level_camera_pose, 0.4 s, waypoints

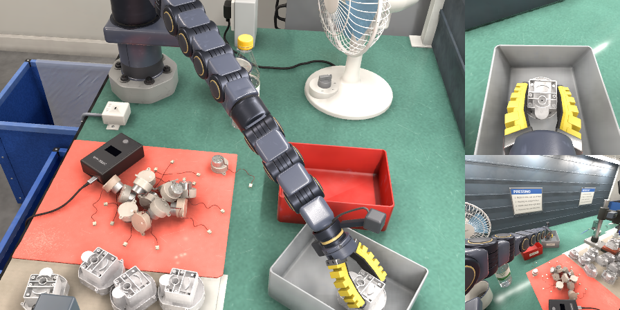R 206 681 435, 56 64 -53, -69 0 -72, 41. Camera 724, 0 68 73, 100 0 0
R551670359556564447431500428041

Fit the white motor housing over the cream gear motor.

R549656362562564454439501420028
